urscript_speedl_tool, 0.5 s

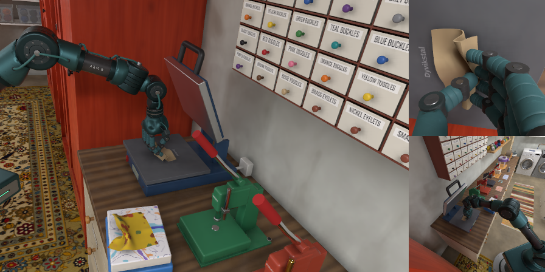R -106 620 1052, 8 100 5, -84 10 -53, 0, tips 0 -9 144, 35 -4 144, 12 5 147, -12 5 147, -35 -3 145. Camera 734, 6 46 89, 99 -12 0

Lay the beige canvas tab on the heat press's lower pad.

speedl(in_tool([0.001, -0.002, 0.010, -0.10, 0.00, 0.00]), a=5)
rq_move(254)
set_thumb([0.000, -0.013, 0.005])
set_index([0.000, 0.013, 0.004])
set_middle([0.000, 0.010, 0.004])
set_ring([0.000, 0.009, 0.003])
set_little([0.000, 0.013, 0.002])
